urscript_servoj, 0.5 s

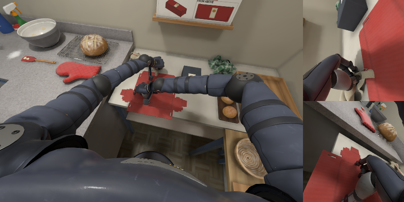R joints 76 1 -116 75 68 -22 18, 480 169 17, 4 6 -100, 29 95 7, 68, tips 15 -10 123, 16 103 125, 6 43 75, -10 40 66, -22 39 60. L joints 56 14 -63 42 -121 27 128, 758 125 21, 51 23 -83, -46 89 -3, 0, tips 23 -42 123, 26 -57 126, 5 -40 119, -10 -43 56, -22 -42 51. Torso joints 780. Base. Camera 112 16 636, 50 12 -86, 23 -97 0
servoj([1.3253, 0.0110, -2.0200, 1.3057, 1.1818, -0.3775, 0.3081]) # right
rq_move(74) # right
set_thumb([0.015, -0.010, 0.123]) # right
set_index([0.016, 0.103, 0.125]) # right
set_middle([0.006, 0.043, 0.075]) # right
set_ring([-0.010, 0.040, 0.066]) # right
set_little([-0.022, 0.039, 0.060]) # right
servoj([0.9786, 0.2410, -1.0925, 0.7375, -2.1082, 0.4766, 2.2334]) # left
rq_move(255) # left
set_thumb([0.023, -0.042, 0.123]) # left
set_index([0.026, -0.057, 0.126]) # left
set_middle([0.005, -0.040, 0.119]) # left
set_ring([-0.010, -0.043, 0.056]) # left
set_little([-0.022, -0.042, 0.051]) # left
set_torso([0.780])
set_base([0.000, 0.000, 0.0000])

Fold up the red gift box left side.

servoj([1.3000, 0.0214, -2.0185, 1.2986, 1.1485, -0.3551, 0.3248]) # right
rq_move(64) # right
set_thumb([0.024, -0.014, 0.122]) # right
set_index([0.016, 0.105, 0.123]) # right
set_middle([0.006, 0.044, 0.075]) # right
servoj([0.9836, 0.2260, -1.0898, 0.7012, -2.0880, 0.4639, 2.2034]) # left
rq_move(254) # left
set_thumb([0.020, -0.073, 0.107]) # left
set_index([0.019, -0.036, 0.117]) # left
set_middle([0.004, -0.036, 0.116]) # left
set_little([-0.021, -0.042, 0.051]) # left
set_base([0.000, 0.000, 0.0001])
